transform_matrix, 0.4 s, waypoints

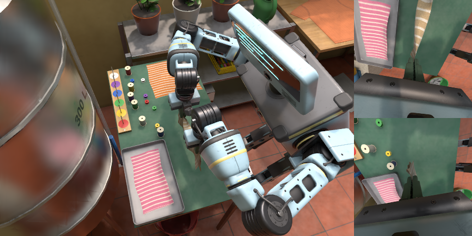R 466 -95 162, 3 0 -100, -100 -2 -3, 2. L 459 84 180, 4 0 -100, -100 -1 -4, 2. Base. Camera 647 459 983, -15 -54 -82, -96 27 0
right matrix: 0.017 -1.000 0.026 0.466 -1.000 -0.017 -0.004 -0.095 0.005 -0.026 -1.000 0.162; gripper: 0.002
left matrix: 0.011 -0.999 0.037 0.459 -1.000 -0.011 -0.004 0.084 0.005 -0.037 -0.999 0.180; gripper: 0.002
base: 0.000 0.000 0.000

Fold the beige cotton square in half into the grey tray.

right matrix: 0.011 -0.999 0.044 0.485 -1.000 -0.010 0.004 -0.065 -0.004 -0.044 -0.999 0.163
left matrix: 0.012 -0.999 0.045 0.479 -1.000 -0.012 0.002 0.113 -0.002 -0.045 -0.999 0.183; gripper: 0.000
